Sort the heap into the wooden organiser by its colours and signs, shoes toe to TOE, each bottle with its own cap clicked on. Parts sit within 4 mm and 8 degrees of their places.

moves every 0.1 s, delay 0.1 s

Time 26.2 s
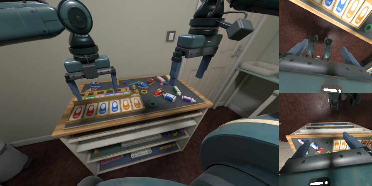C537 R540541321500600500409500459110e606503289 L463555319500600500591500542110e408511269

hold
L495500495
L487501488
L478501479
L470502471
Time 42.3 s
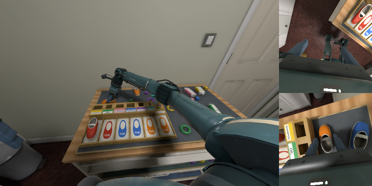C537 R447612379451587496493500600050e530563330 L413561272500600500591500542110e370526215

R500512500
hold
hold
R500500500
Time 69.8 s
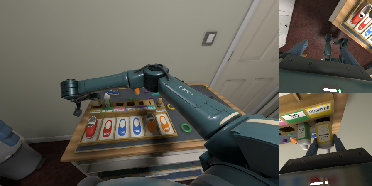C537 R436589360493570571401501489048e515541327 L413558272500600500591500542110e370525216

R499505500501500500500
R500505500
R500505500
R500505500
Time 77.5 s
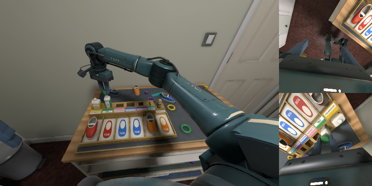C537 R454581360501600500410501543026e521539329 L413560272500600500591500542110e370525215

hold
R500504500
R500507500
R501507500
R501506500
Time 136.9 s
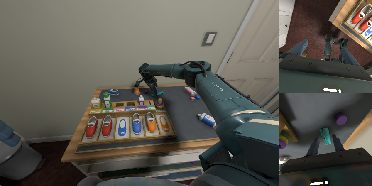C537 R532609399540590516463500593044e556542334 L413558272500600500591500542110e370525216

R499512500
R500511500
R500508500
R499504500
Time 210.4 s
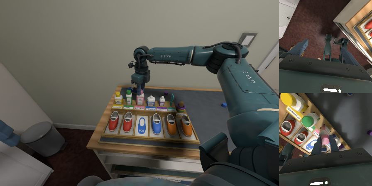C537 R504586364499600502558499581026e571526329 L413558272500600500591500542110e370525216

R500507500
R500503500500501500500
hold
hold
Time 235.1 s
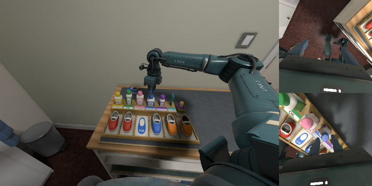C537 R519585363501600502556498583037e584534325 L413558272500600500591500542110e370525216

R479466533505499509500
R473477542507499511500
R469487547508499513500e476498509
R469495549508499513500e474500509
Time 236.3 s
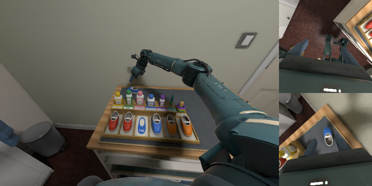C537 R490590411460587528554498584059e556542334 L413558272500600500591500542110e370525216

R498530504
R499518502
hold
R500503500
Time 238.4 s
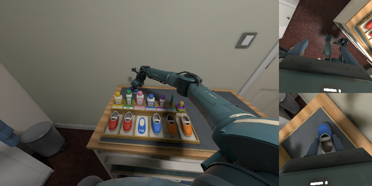C537 R489612413460587530556497583045e552554334 L413558272500600500591500542110e370525216

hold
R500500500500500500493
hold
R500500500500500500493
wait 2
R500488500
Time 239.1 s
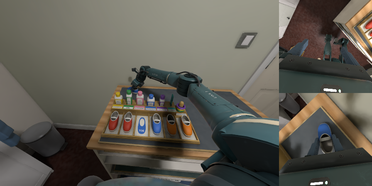C537 R490612413460587530556497583041e552554334 L413558272500600500591500542110e370525216

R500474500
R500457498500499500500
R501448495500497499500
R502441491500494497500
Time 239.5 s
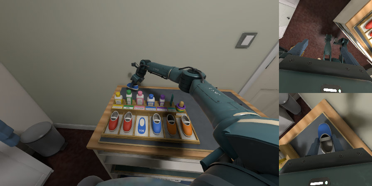C537 R489599413460587529555497583042e554549335 L413558272500600500591500542110e370525216

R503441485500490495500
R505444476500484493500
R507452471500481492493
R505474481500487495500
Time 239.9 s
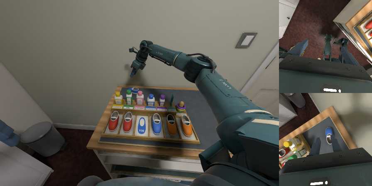C537 R491574405462590522539494592034e557537334 L413558272500600500591500542110e370525216

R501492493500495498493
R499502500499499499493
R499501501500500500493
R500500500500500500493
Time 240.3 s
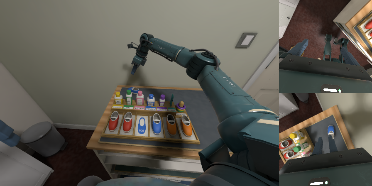C537 R492570402464591519531493595018e558534333 L413558272500600500591500542110e370525216

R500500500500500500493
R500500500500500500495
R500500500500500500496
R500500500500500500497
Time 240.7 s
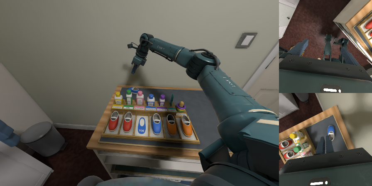C537 R492570402463591519531493595003e558534334 L413558272500600500591500542110e370525216

R499504502500501501540
R499513507500504502540
R499525511500507503540
R499537512499508504540
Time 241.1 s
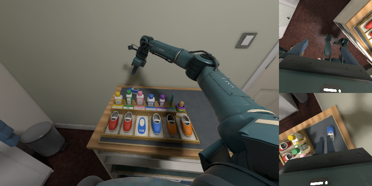C537 R491574404462590521535493593015e557535334 L413558272500600500591500542110e370525216

R499545512499508504540
R499547512500508504500
R499544511500507504500
R499535509500506504500
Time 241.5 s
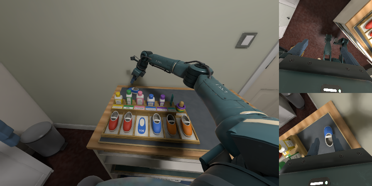C537 R491593409460588525546496589046e557544334 L413558272500600500591500542110e370525216

R499525507500504503500
R499514505500503502500
R499507503
R500502501
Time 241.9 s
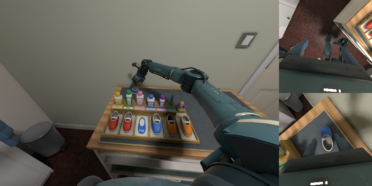C537 R491602411458587527551498586060e556550334 L413558272500600500591500542110e370525216

hold
hold
hold
R500507501
R500514501500501500500
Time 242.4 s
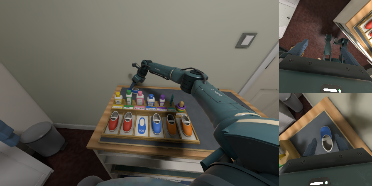C537 R491602411458587527551498586060e556550334 L413558272500600500591500542110e370525216

R500518500
R500518500
R500515500
R499511500
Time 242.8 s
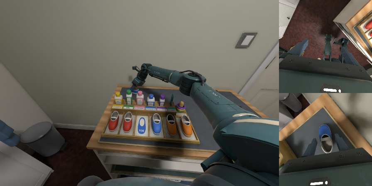C537 R491609412458587527552498586060e555553334 L413558272500600500591500542110e370525216

R500506500
R500502500
hold
R500500500500500500493
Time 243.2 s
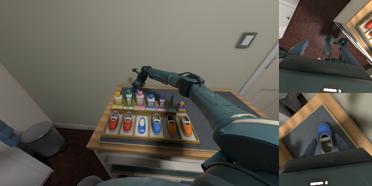C537 R491612411458587527552498586060e554555334 L413558272500600500591500542110e370525216

hold
R500500500500500500493
hold
R500500500500500500493
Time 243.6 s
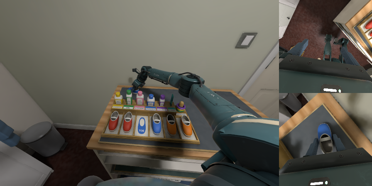C537 R491612411458587527552498586047e554555334 L413558272500600500591500542110e370525216

hold
R500500500500500500493
hold
R500500500500500500493
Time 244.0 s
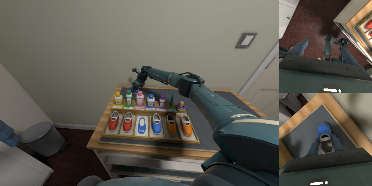C537 R491612412458587527552498586041e554555334 L413558272500600500591500542110e370525216

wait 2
R500488500
R500474500
R500459499500499500500
R501450496500497499500
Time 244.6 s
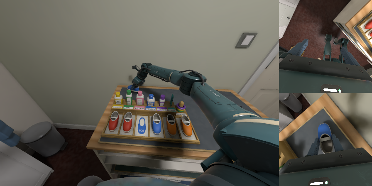C537 R491605411458587527552498586041e555553334 L413558272500600500591500542110e370525216

R502443491500494497500
R503441486500491495500
R504444477500485493500
R506448469500479492500
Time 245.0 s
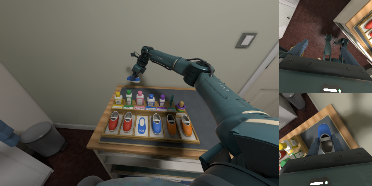C537 R492578406461589521539495592041e558539334 L413558272500600500591500542110e370525216

R507458461500473491500
R508467456499469490500
R509477454498468491500e509485496
R509484454498467492500e510489496
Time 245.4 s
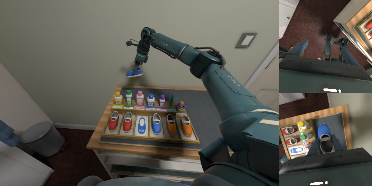C537 R494564390466594507503493600041e561532333 L413558272500600500591500542110e370525216

R509491455497467494500e510495497
R508495454496467496500
R509499454495466497500
R509502454494466498500
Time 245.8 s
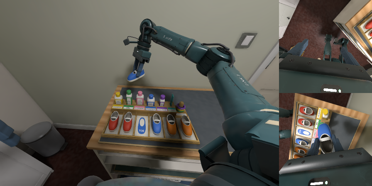C537 R498560369476596486451500587041e566530331 L413559272500600500591500542110e370525216

R509507454493467500500
R509512454493467502500
R509519454492467503500
R508526455491468504500
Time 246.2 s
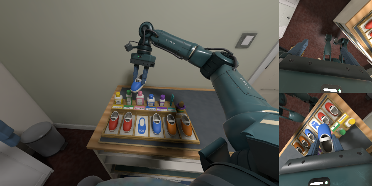C537 R501563352484594470419505559041e570533331 L413559272500600500591500542110e370525216

R507537458491471506500e511520499
R507547463491475506500
R506555471493481505500
R503557480495486504500
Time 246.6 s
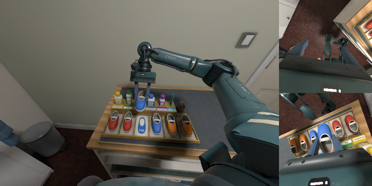C537 R503579335493589454403503522041e575541330 L413558272500600500591500542110e370525216

R502553487497491503500
R501543493498495501500
R501530497
R500519499
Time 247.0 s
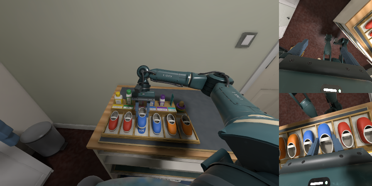C537 R504600330496586449400501510041e576551330 L413558272500600500591500542110e370525216

R500509499500500501500
hold
hold
hold
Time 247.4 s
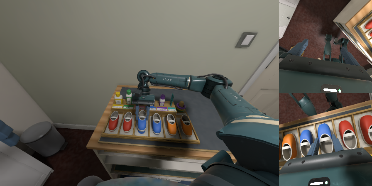C537 R504603329495586449400500510041e577554329 L413558272500600500591500542110e370525216

hold
R500503501
R500507501
R500509501
R500509500
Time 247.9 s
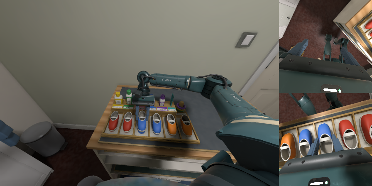C537 R505605330495586449400500510041e577554329 L413558272500600500591500542110e370525216

R500507500
R500505500e500498500
hold
R499501500
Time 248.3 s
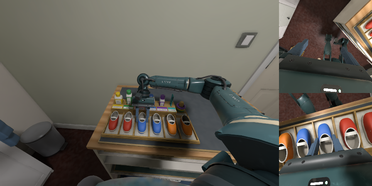C537 R505608330495586449400500510041e576555329 L413558272500600500591500542110e370525216

hold
R500500500
R501500500499500500514
hold
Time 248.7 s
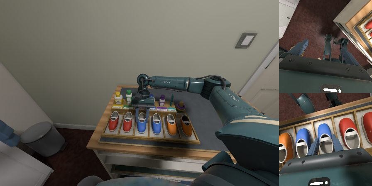C537 R504609330495586449400500510041e576555329 L413559272500600500591500542110e370525216

R500500500
hold
hold
hold
R500485499
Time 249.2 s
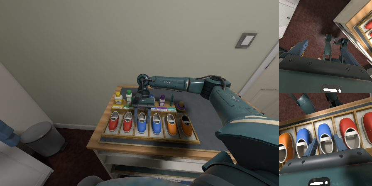C537 R504609330495586449400500510055e576555329 L413559272500600500591500542110e370525216

R501469498
R505457493
R509452487500501500530
R511448485
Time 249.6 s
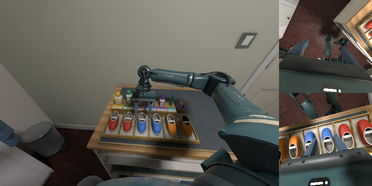C537 R506595328495586449401500510056e578551329 L413559272500600500591500542110e370525216

R510447485
R509448486e506478497
R509449486e505478497
R509456487e503480497
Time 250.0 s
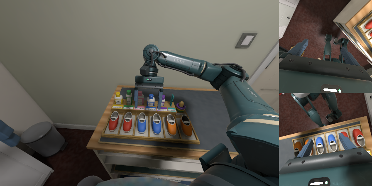C537 R509572321494586449401500511085e582543327 L413559272500600500591500542110e370525216

R508466488e501487498
R506481491e502493498
R504494494
hold
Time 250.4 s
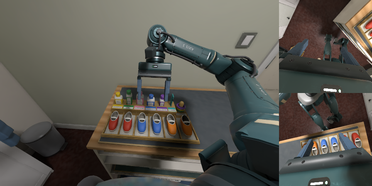C537 R512560317494586449401500511085e584537326 L413558272500600500591500542110e370525216

hold
hold
hold
hold
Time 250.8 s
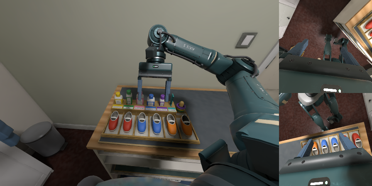C537 R512560316494586449401500511085e584537326 L413558272500600500591500542110e370525216

hold
hold
hold
hold
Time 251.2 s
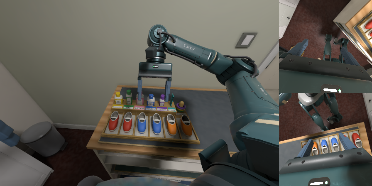C537 R512560317494586448401500511085e584537326 L413558272500600500591500542110e370525216

done
